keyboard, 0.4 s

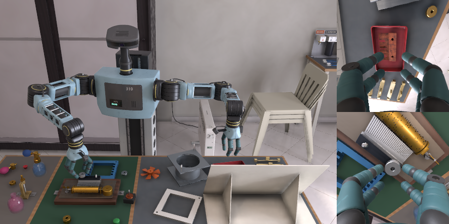R -384 852 1119, 0 100 0, -76 0 -65, 32, tips 18 -24 131, 19 24 131, -19 24 130, -19 -25 131. L 288 813 1230, 0 100 0, -19 0 98, 31, tips 19 23 131, 19 -24 131, -19 -23 131, -19 23 131. Base. Camera 1733, 0 45 89, 100 0 0

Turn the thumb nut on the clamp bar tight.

R> a4 s15 q49
